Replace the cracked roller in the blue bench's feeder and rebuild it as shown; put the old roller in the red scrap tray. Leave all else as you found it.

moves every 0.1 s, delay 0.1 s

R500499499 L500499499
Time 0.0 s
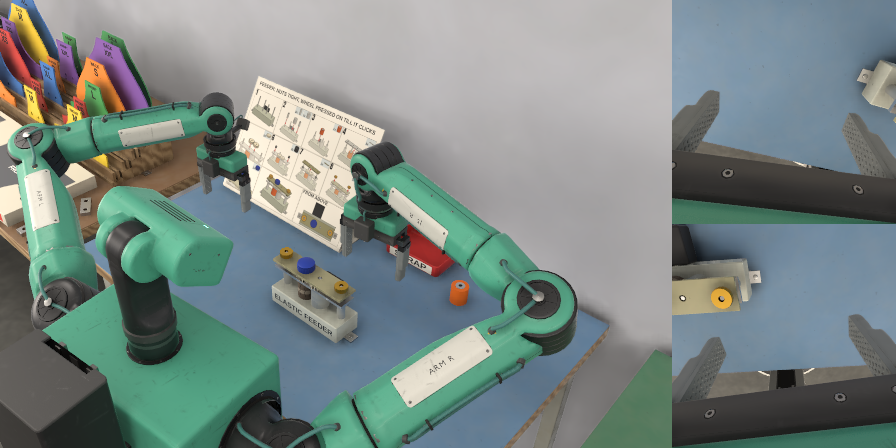C536 R519706503500600499581500441110e573666430 L438717573500600500581500442110e348676555

B501505501
B504516504
B507532507
B510545509
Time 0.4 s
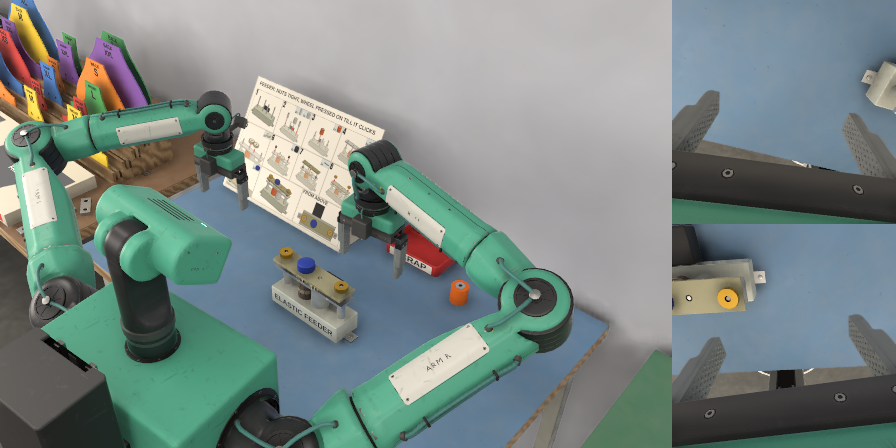C536 R517706506499600500581500442110e571665433 L435716576500600500582500442110e345676556

R495500503 B512553511
B513555512
B512551511
B510541509
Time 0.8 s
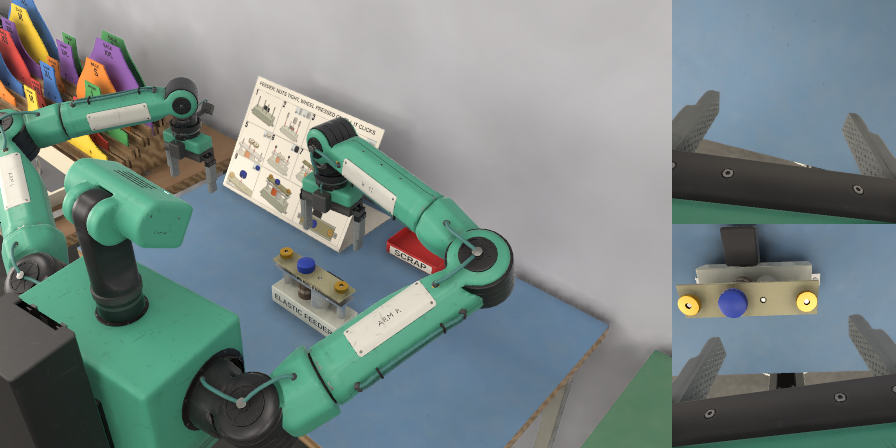C536 R495706529500600499583499445110e553666458 L411718597500600499584499445110e322677573

B506527506
B502512503
L503497495
hold
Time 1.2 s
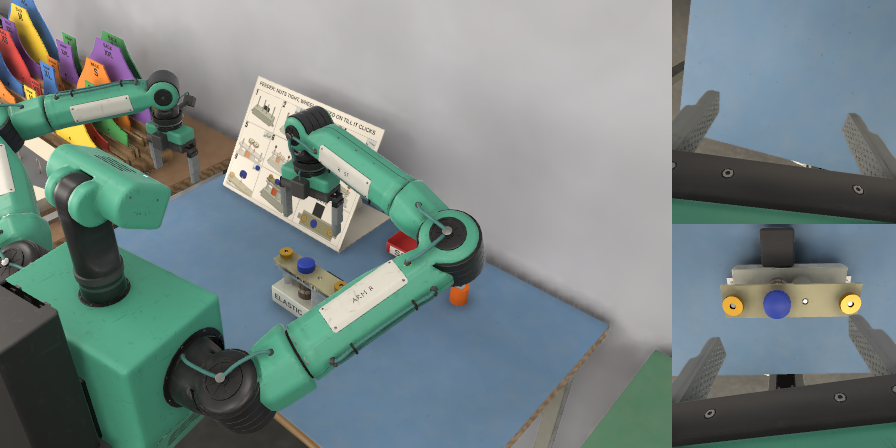C536 R489706535500600499584499446110e548666465 L404717602500600499584499446110e316676578

hold
hold
hold
hold
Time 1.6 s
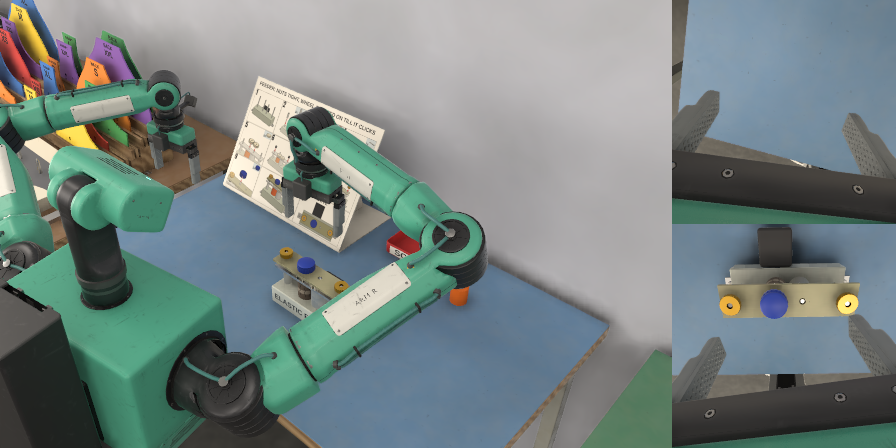C536 R489706535500600499584500446110e548666465 L404717601500600499584499446110e315677577

hold
hold
hold
hold
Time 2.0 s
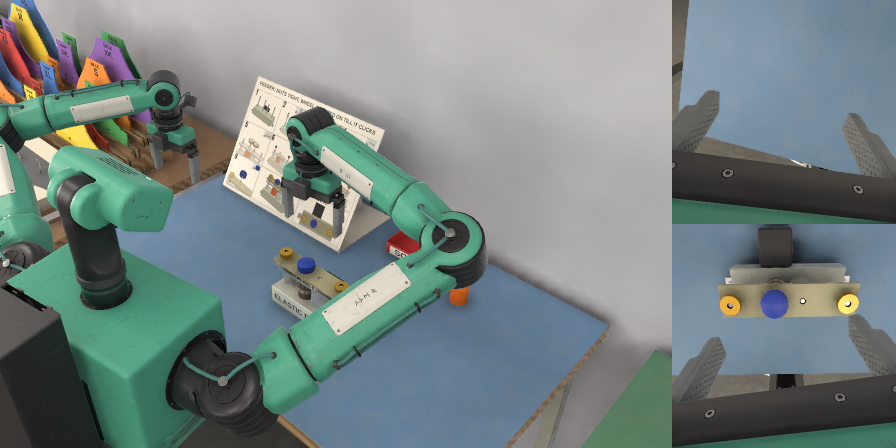C536 R489706535500600499584500446110e548666465 L405717601500600499584500446110e315677577

R503500495500503500460 L505499495500503500460
R506502491500507500460 L511499489500507500460
R510503486500512500460 L519499483500512500460
R513504482500515500468 L524499478500516500474
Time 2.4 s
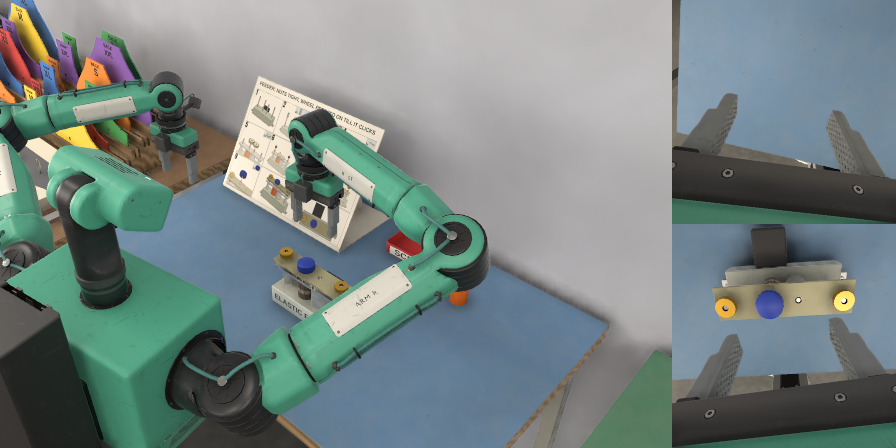C536 R491707533500600499580500440067e548666463 L408717599500600499580499441071e317676578

R515505480501517500500 L527499475500518500500
R515505479501519500500 L528499475500518500500e524490506
R515505479500519500500 L528499475500518500500
R515505479500518500500 L528499474500519500500
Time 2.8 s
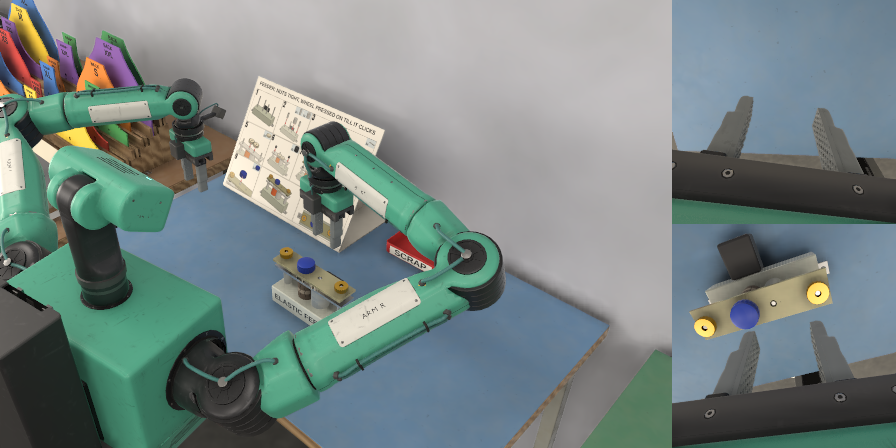C536 R498710524500600500559500419046e554667452 L421717588500600499560500420054e328672581

R515506479500518500500e507502475 L528499475500519499500
R515505479500519500500 L528500475500518499500
R514505479500519500500 L528499475500518500500
R515505480500518500500 L528500475500519500500
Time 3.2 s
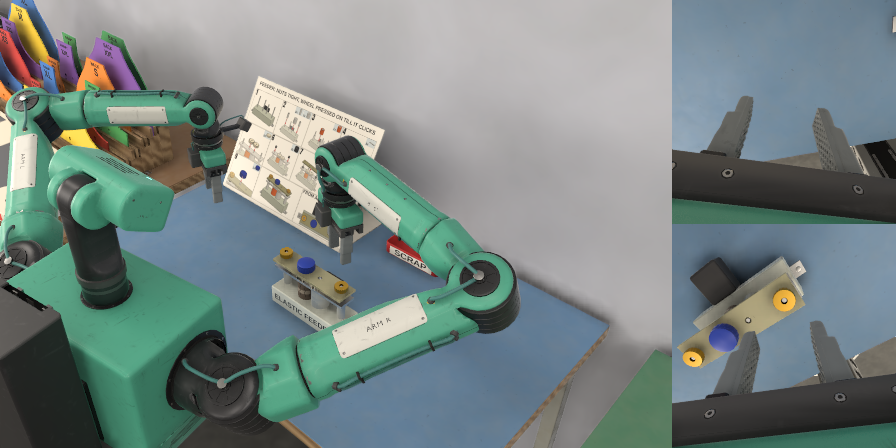C536 R504712516500600500535500406046e557669441 L433717578500600500536500407054e340670584

R515506480500518500500 L528500475500519500500e532494502
R515505480500518500500 L527500475500518500500e532494501
R514505479500519500500 L527498475500518499500e533495500
R514505479500519500500 L528499475500519499500
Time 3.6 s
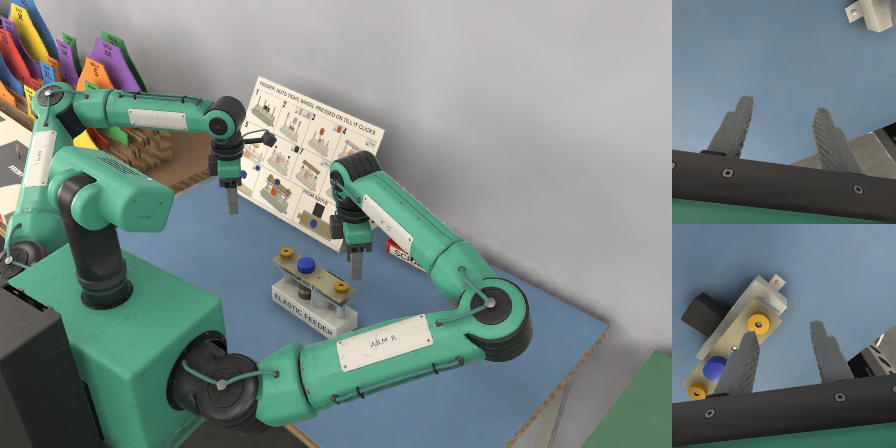C536 R511715509499600500512500401046e559671432 L444718569499600500512500401054e351668585

R514505480500518500500 L527500476500519499500
R515505480500518500500 L527500476500518500500
R515505480500519499500e500506476 L527499476500518500500
R514505480500518499500 L527499475500519500500
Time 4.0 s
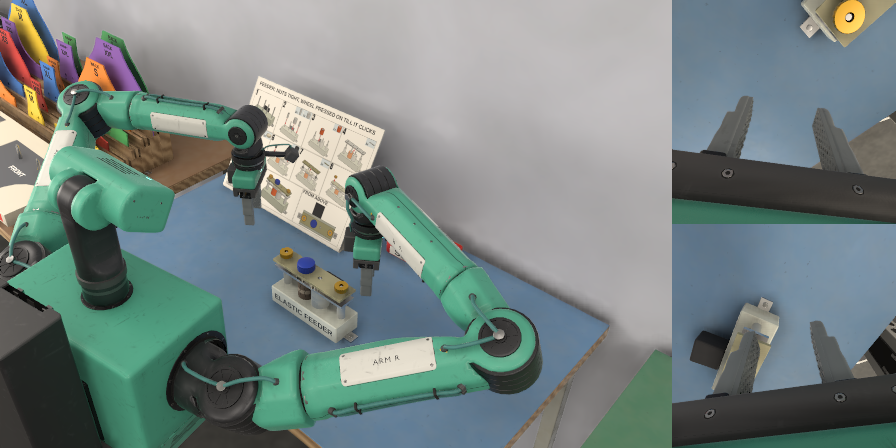C536 R517717500499600500484500401046e560675421 L456718559499600500485500401054e365667585

R513505480500518500500 L527499475500519499500e534499494
R514505480500519500500 L527500476500518499500e534498492
R514505480500519500500 L527500476500518500500
R514505480500518500500 L526500476500518500500
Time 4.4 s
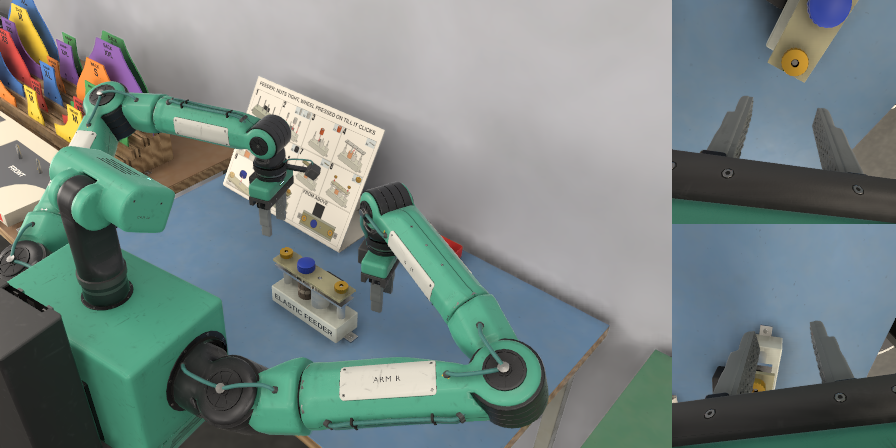C536 R524720491500600500455500411046e560681407 L470718548499600500455500411054e383666582

R513505481500517500500 L525499477500518499500
R512504483500516500500 L523499479500517499500
R509503486500513499500 L518500483500513499500
R506502490499509499500 L512500488500509500500
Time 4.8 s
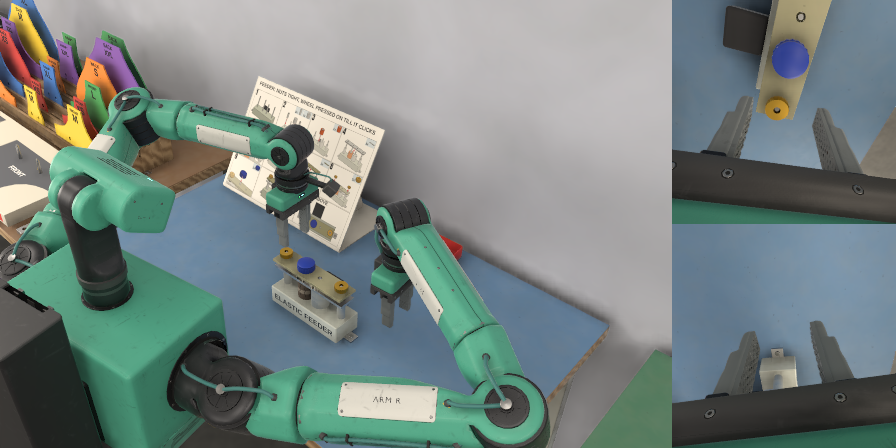C536 R530723484500600501435500424046e560686398 L480718539500600500435500424054e396668578

R502500495499505500500 L505499494
L501499498500501499500
hold
hold
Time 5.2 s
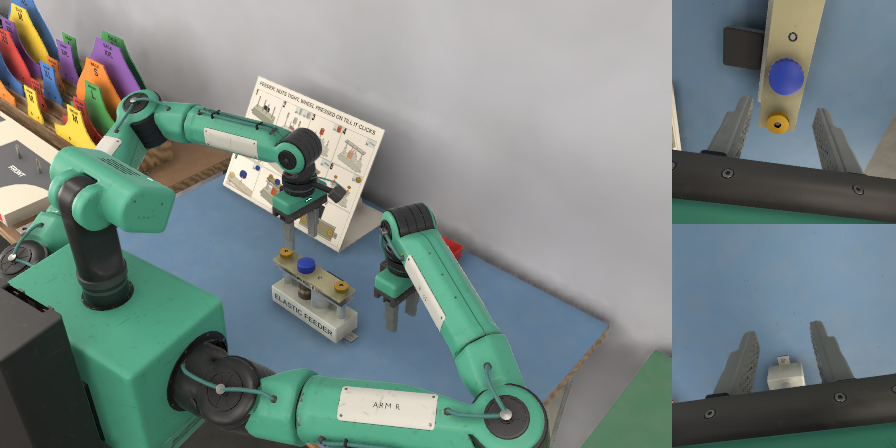C536 R531723483500600500432499427046e559687397 L482718538500600500432500426054e398668577

L498499500500500500500
hold
R498498500
R497498500
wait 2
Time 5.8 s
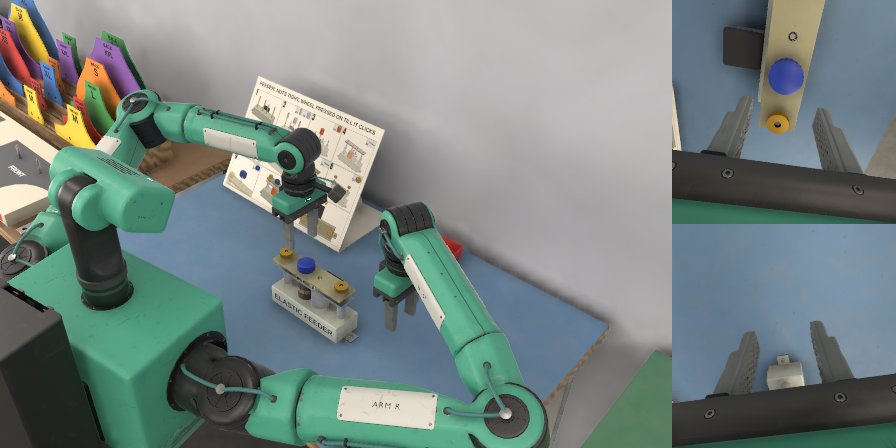C536 R531723483500600500432499427046e560687398 L482718538500600500432500426054e398668578

hold
L501507497e505501498
L503516495e508504498
L504524494
L503527495500499500500
